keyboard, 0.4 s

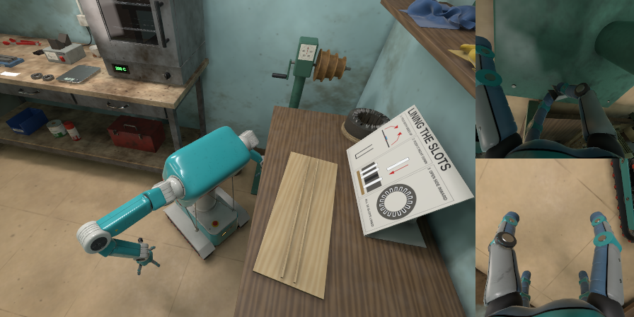R -467 1330 508, -16 97 19, 93 22 -31, 126, tips 0 -73 123, 72 0 123, 0 72 123, -72 0 123. L 284 1513 1248, 18 97 -13, 59 0 81, 8, tips 0 13 123, 98 0 107, 0 -8 123, -97 0 107. Base. Camera 1605, 2 71 71, 100 -3 0

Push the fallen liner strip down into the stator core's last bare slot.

L> a5 r19 w4 k2 l3 thumb 0 2 0
